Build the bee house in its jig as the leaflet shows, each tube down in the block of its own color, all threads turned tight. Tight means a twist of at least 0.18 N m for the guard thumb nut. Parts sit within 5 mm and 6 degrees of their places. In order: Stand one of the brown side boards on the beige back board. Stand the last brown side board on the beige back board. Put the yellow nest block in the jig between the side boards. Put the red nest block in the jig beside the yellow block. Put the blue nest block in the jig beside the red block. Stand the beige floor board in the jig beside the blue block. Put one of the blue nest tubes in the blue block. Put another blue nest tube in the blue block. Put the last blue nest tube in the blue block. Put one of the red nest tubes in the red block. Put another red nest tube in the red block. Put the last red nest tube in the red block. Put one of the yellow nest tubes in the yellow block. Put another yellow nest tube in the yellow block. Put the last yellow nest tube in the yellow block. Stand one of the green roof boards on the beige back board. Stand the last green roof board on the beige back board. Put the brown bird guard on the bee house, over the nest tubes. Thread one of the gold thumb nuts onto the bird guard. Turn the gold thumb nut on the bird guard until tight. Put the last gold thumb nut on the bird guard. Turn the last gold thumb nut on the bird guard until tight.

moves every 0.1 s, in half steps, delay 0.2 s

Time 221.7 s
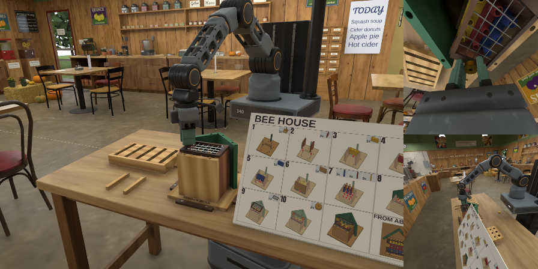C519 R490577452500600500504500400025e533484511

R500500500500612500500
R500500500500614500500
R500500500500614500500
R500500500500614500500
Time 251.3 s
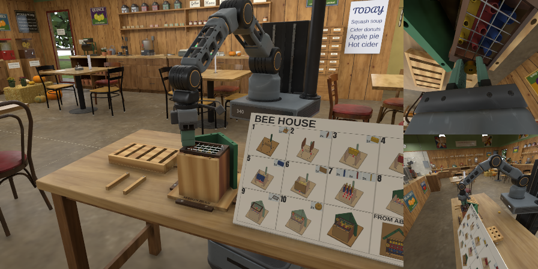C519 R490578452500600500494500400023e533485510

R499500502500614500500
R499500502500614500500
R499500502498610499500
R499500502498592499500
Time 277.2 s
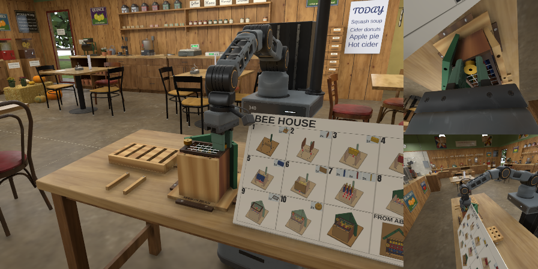C519 R516577440500600500422500438025e552505513

R499500502500514500500
hold
hold
hold
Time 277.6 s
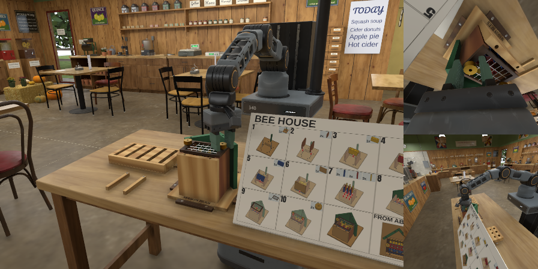C519 R516577440500600500409500458033e552505513

hold
R500500500500476500500
R500500500500452500500
R500500500500422500500
R500500500500402500500
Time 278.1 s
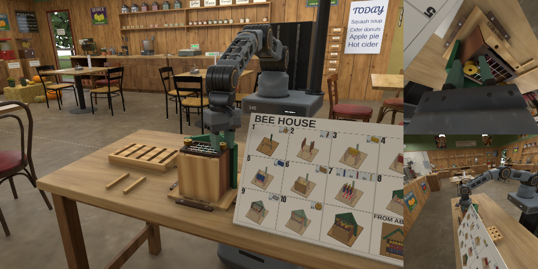C519 R516577440500600500415500448033e552505513

R500500500500392500500
R500498500500388500500
R500498500500386500500
R500500500500392500483
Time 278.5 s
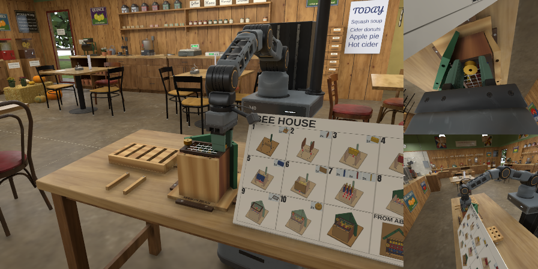C519 R516577440500600500468500405033e552505513

R500500500500410500500
R500500500500436500500
R500500500500464500500
hold
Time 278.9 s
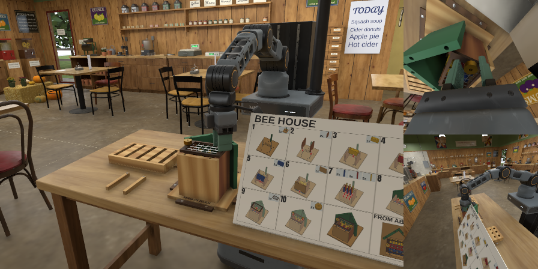C519 R516577440500600500531500405033e552505513

hold
hold
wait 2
R500500500500522500500
R500500500500548500500
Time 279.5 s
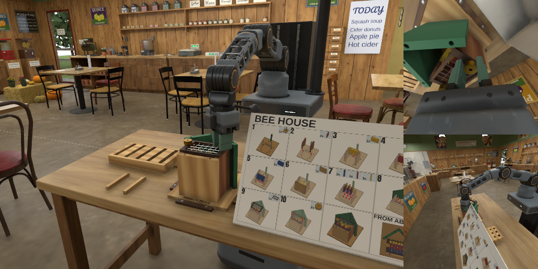C519 R516577440500600500546500411025e552505513

R500500500500578500500
R500500500500598500500
R500500500500610500500
R500500500500612500500
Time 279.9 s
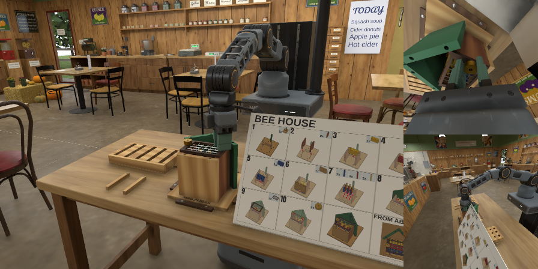C519 R516577440500600500507500400025e552505513

R500500500500612500500
R500500500500608500510
R498500499500590500508
R498500499500566500500
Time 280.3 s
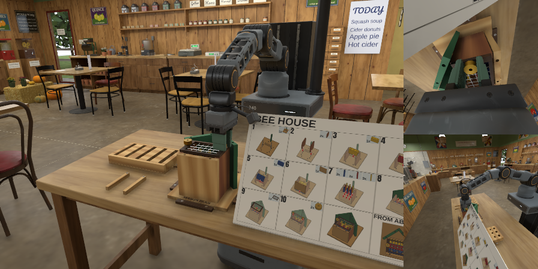C519 R516577440500600500434500425025e552505513

R498500499500536500500
hold
hold
hold
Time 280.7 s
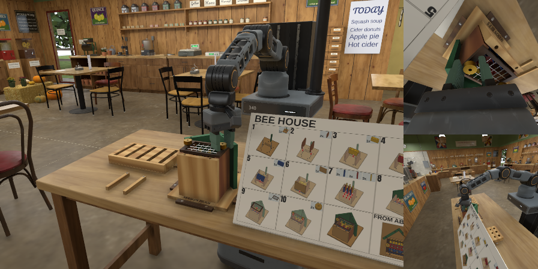C519 R516577440500600500410500457033e552505513

hold
hold
R500500500500478500500
R500500500500452500500
R500500500500424500500
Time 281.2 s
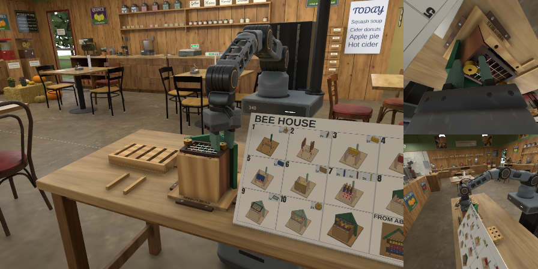C519 R516577440500600500410500456033e552505513

R500500500500402500500
R500500500500392500500
R500500500500390500500
R500500500500388500500
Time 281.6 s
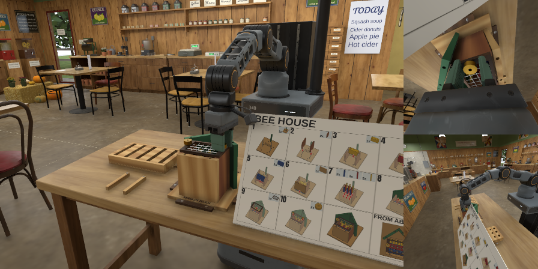C519 R516577440500600500458500409033e552505513

R500500500500390500483
R500500500500412500500
R500500500500436500500
R500500500500464500500
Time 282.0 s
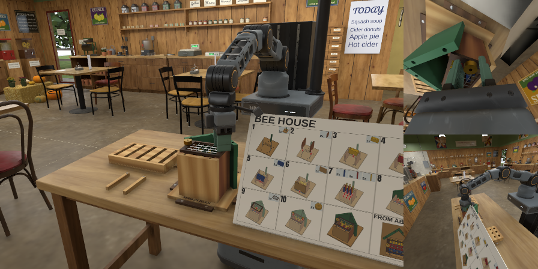C519 R516577440500600500530500405032e552505513

hold
hold
hold
hold
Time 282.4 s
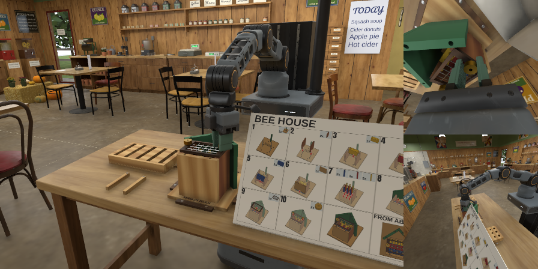C519 R516577440500600500545500411025e552505513

hold
R500500500500522500500
R500500500500548500500
R500500500500578500500
R500500500500598500500
R500500500500608500500
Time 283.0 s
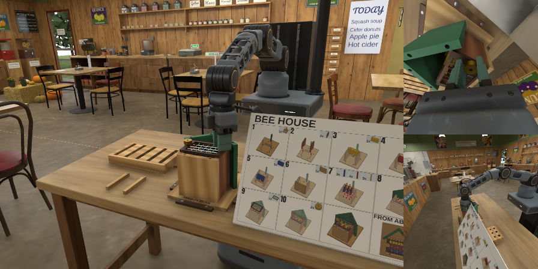C519 R516577440500600500516500401025e552505513

R500500500498610499500
R500500500498612499500
R500500500500608500510
R500500500500590500508
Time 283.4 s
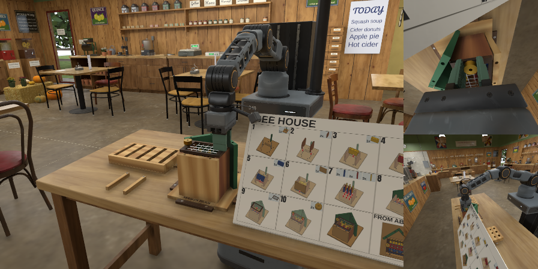C519 R516577440500600500441500419025e552505513

R498500499500566500500
R499500497500534500500
R500500500500512500500
hold
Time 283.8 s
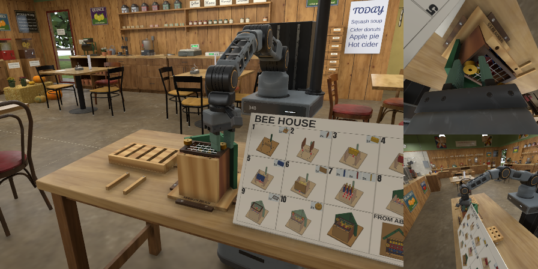C519 R515577440500600500410500457033e552505513

hold
hold
hold
R500500500500478500500
R500500500500452500500
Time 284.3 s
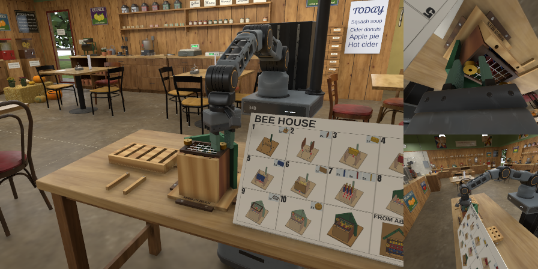C519 R516577440500600500410500457033e552505513

R500500500500422500500
R500500500500402500500
R500500500500390500500
R500500500500390500500
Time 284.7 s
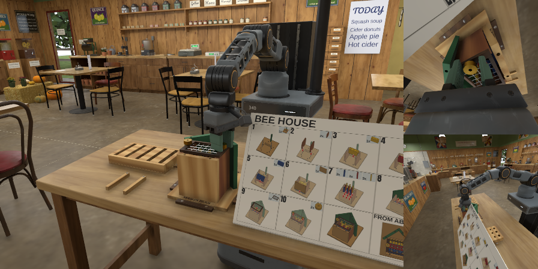C519 R516577440500600500441500419033e552505513

R500500500500390500500
R500500500500392500483
R500500500500410500500
R500500500500434500500
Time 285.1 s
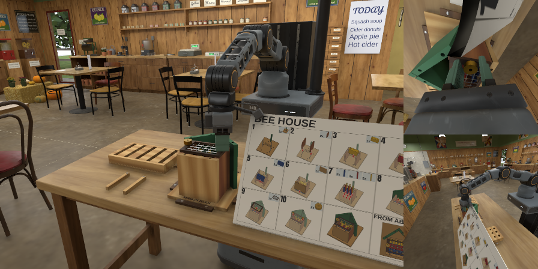C519 R516577440500600500506500400033e552505513

R500500500500464500500
hold
R500500500500498500500
hold
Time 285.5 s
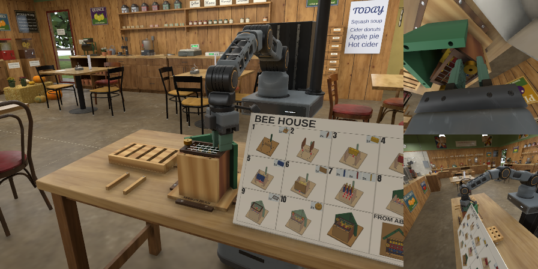C519 R516577440500600500545500411025e552505513

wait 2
R500500500500522500500
R500500500500548500500
R500500500500578500500
R500500500500598500500
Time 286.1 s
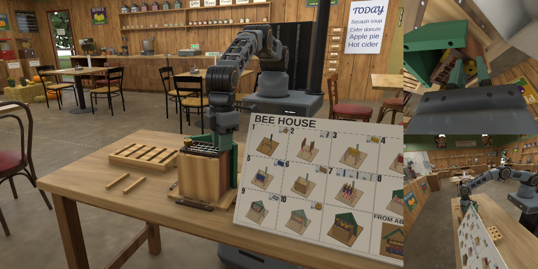C519 R516577440500600500536500407025e552505513

R500500500500608500500
R500500500500612500500
R500500500500612500500
R500500500499608502510
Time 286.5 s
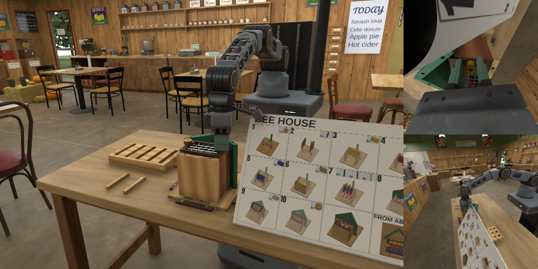C519 R516577440500600500468500405025e552505513

R500500500499590502508
R498500499500564500500
R498500499500534500500
R500500500500512500500
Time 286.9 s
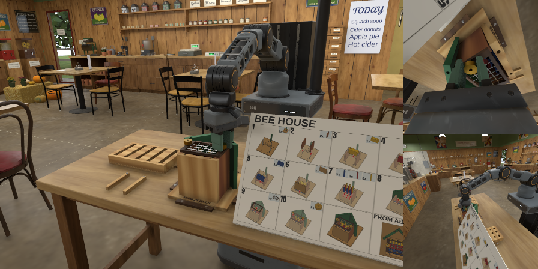C519 R516577440500600500414500449027e552505513

hold
hold
hold
hold
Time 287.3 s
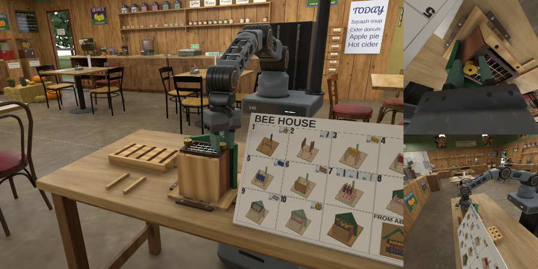C519 R516577440500600500410500457033e552505513

R500500500500478500500
R500500500500452500500
R500500500500424500500
R500500500500402500500
R500500500500392500500
